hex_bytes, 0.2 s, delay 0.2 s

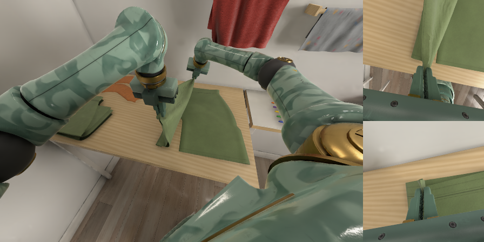R 78 365 671, -9 86 50, 98 17 -14, 4. L -66 276 280, 2 100 10, 97 0 -23, 4. Base. Head -34 49. Camera 1269, 0 75 66, 100 0 0

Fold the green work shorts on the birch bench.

800800800800800800FFF800800800800800800FFF7FD7F9800800800
